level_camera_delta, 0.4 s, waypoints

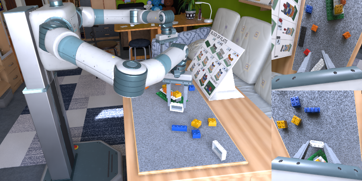R 160 577 935, 0 100 0, -94 0 35, 63. L 161 506 1342, 0 100 0, -88 0 -47, 43. Base. Camera 630, -3 47 88, 100 6 0

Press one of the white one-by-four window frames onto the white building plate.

R496443543500528501490 L500500500501501500500 B500500500
